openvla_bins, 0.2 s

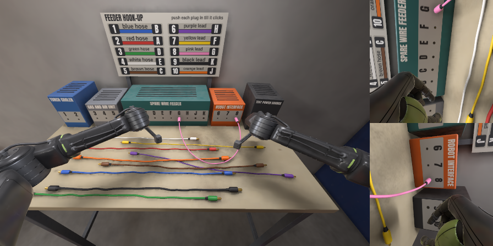R 339 32 628, 69 39 60, -26 -64 72, 13, tips 15 27 124, 16 66 125, 6 43 74, -10 40 66, -21 39 59. L -238 16 648, -67 40 63, -33 59 -73, 13, tips 15 -27 124, 15 -67 125, 6 -43 74, -10 -40 66, -21 -39 59. Base. Camera 515, 0 -79 -62

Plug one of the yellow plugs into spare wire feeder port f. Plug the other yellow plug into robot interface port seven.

135 139 126 121 154 153 35 128 128 128 128 128 128 128 128 128 128 128 128 128 128 128 104 138 128 127 101 107 34 128 128 128 128 128 128 128 128 128 128 128 128 128 128 128 128 128 128
